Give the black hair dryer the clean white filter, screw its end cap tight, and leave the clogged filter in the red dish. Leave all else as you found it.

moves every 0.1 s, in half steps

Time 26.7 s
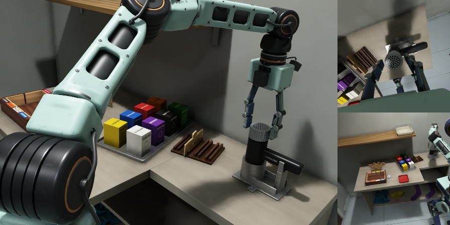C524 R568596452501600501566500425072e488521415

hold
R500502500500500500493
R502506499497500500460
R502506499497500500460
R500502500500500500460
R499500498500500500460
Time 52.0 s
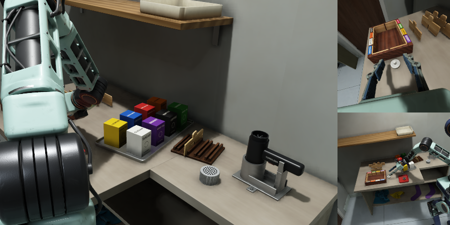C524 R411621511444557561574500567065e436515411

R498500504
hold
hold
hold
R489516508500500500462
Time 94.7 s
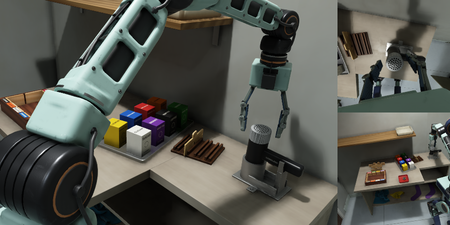C524 R569595452502600502593499464082e497509401

R488438487
R474428472
R454442452
R441466439
R445484446
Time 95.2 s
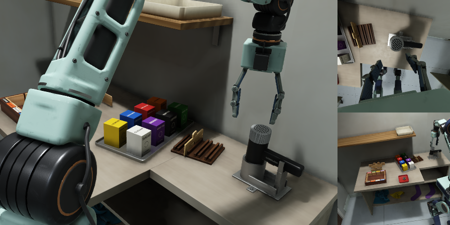C524 R558582441502600502593499464082e487495391

R459492458
R477498475
R488498487
R496500495
R499500498
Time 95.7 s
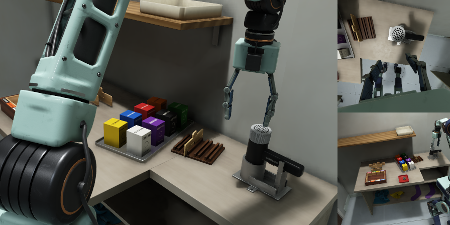C524 R553581436502600502593499464082e482490385

hold
hold
hold
hold
hold
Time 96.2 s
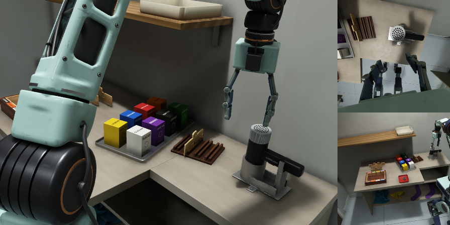C524 R553581436502600502593499464082e482490385

hold
hold
hold
hold
hold
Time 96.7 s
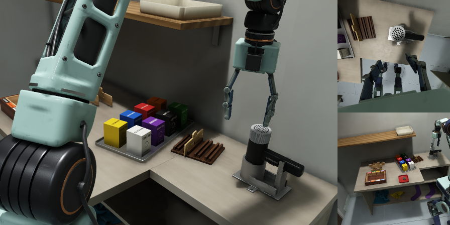C524 R553581436502600502593499464082e482490385

done
